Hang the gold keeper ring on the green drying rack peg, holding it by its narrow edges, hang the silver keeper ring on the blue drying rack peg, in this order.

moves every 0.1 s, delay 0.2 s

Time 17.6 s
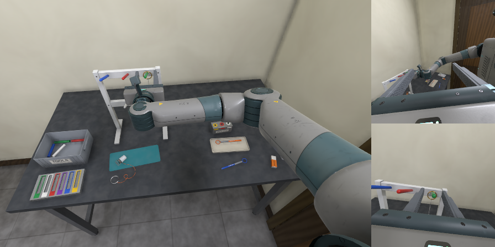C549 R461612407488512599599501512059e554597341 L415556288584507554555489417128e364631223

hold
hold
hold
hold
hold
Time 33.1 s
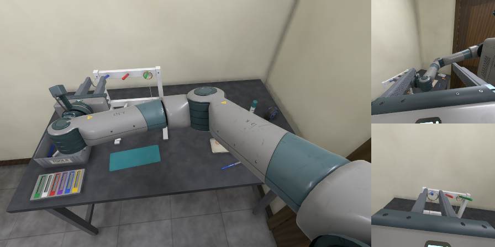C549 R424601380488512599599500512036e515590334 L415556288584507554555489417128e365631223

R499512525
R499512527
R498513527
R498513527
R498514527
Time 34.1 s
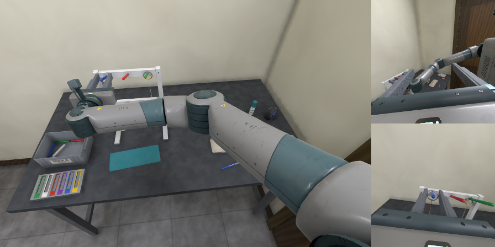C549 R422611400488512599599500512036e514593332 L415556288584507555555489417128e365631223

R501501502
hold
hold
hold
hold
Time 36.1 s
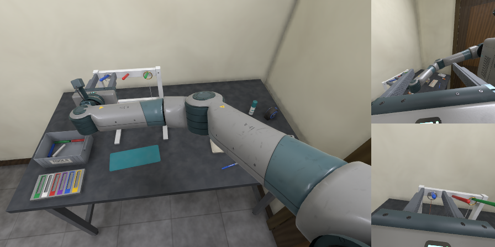C549 R421613402488513598599500512058e514593332 L415556288584507554555489417128e365631223

R505500470
R506502457499500500500
R507506448494500500500e501509497
R508510445487501499500e499507497
R508513449481501498500
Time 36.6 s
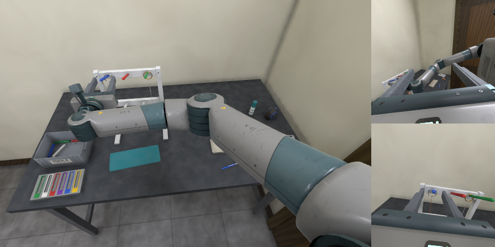C549 R422613393488513598599500513058e516596332 L415556288584507554555489417128e365631223

R507515454478501498500
R506517459479500498500
R505517462481500498500
R505515469486500498500
R504511477491501499500
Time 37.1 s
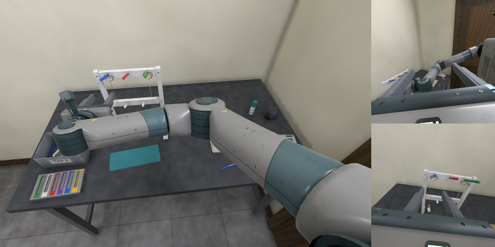C549 R425619374488537592599501512058e515598331 L415556288584507554555489417128e364631223

R503507486
R502503493
hold
hold
hold
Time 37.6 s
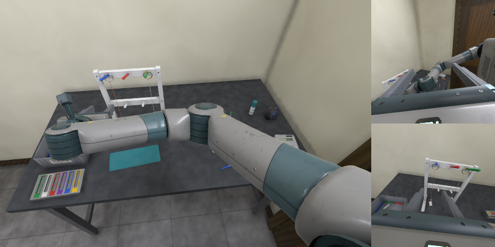C549 R426623367490547588599500512058e515600329 L415556288584507554555489417128e364631223

hold
hold
hold
hold
hold
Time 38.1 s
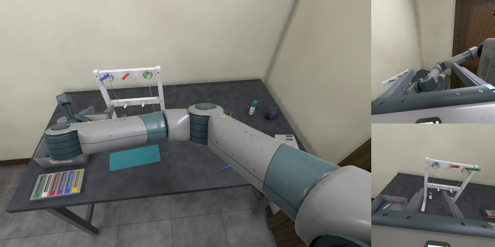C549 R426623367490547588599500511058e514600329 L415556288584507554555489417128e364631223

hold
hold
hold
hold
hold
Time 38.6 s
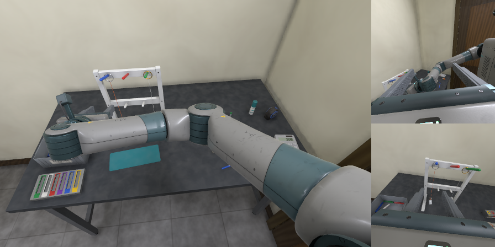C549 R426623367490547588599500511058e514600329 L415556288584507554555489417128e364631223

hold
hold
hold
hold
hold
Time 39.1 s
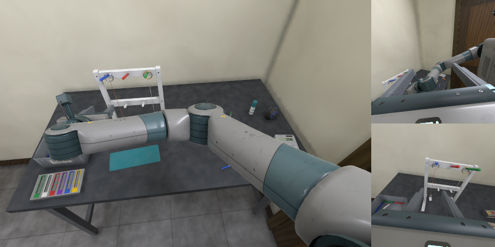C549 R426623367490547588599500512058e514600329 L415556288584507554555489417128e364631223

hold
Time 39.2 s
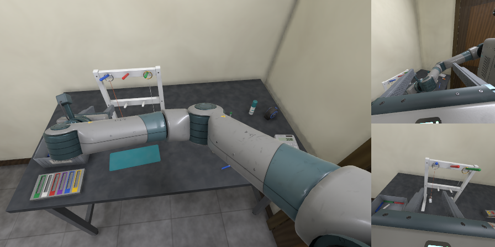C549 R426623367490547588599500512058e514600329 L415556288584507554555489417128e364631223

hold
hold
hold
hold
hold
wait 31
done
